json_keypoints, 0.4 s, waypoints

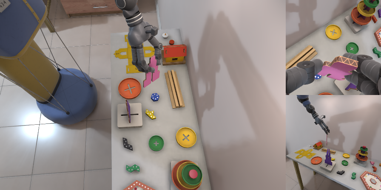R 850 -158 351, 45 -37 -81, -46 -88 15, 33, tips 0 -28 177, 15 23 177, -15 30 178. Base. Camera 930 -605 1038, -11 40 -91, 97 24 -2
{"arm": {"points": [795.5, -113.1, 448.2, 862.0, -134.5, 347.1, 838.0, -180.7, 354.8], "thumb": [0.0, -28.5, 176.6], "index": [15.2, 23.4, 176.9], "middle": [-15.2, 30.0, 178.4]}, "base": [0.0, 0.0, 0.000]}

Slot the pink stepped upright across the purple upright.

{"arm": {"points": [766.6, -180.5, 489.6, 807.2, -236.5, 389.8, 776.5, -257.1, 395.9], "thumb": [0.0, -24.5, 175.6], "index": [15.2, 23.4, 177.1], "middle": [-15.2, 24.0, 177.5]}, "base": [0.0, 0.2, 0.000]}
